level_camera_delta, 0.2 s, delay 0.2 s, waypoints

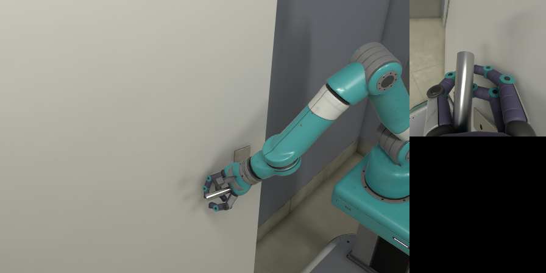R 6 1239 1016, -69 72 11, -40 -50 77, 0, tips 0 -26 122, 10 -2 117, -10 -24 88. Camera 2224, 0 72 70, 100 0 0

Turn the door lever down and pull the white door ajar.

R505500488501500500530t500487502i500502502m500529534
